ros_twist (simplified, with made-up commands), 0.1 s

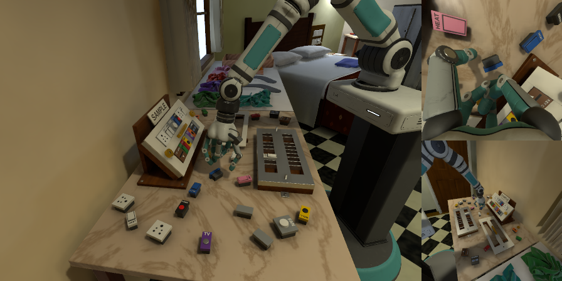R 668 70 838, 22 15 -96, 75 -65 7, 50, tips 0 -55 146, -20 7 91, 13 18 147, -13 18 147, 14 4 117. Base. Camera 779 683 1294, -13 -85 -51, -98 17 -5

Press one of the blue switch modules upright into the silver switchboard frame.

twist: {linear: {x: 0.033, y: 0.005, z: 0.005}, angular: {x: 0.15, y: -0.03, z: 1.23}}
gripper: {position: 0.050}
thumb: {thumb_x: 0.000, thumb_y: 0.000, thumb_z: 0.000}
index: {index_x: 0.000, index_y: 0.000, index_z: 0.000}
middle: {middle_x: 0.000, middle_y: 0.000, middle_z: 0.000}
ring: {ring_x: 0.000, ring_y: 0.000, ring_z: 0.000}
little: {little_x: 0.000, little_y: 0.000, little_z: 0.000}
cmd_vel: {linear: {x: 0.000, y: 0.000}, angular: {z: 0.00}}
